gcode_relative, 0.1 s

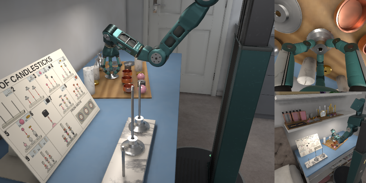R 546 -108 804, 0 0 -100, -42 91 0, 31, tips 0 -23 153, 21 12 152, -21 12 152. Base. Camera 112 1040 1285, 21 -87 -45, -97 -24 1

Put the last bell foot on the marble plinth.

G91 G1 X0.0 Y0.0 Z0.0 A0.0 B0.0 C0.0 S14.6
M100 (thumb) 0.0 5.7 -1.4
M100 (index) -7.0 -3.6 -2.5
M100 (middle) 6.3 -2.8 -2.5
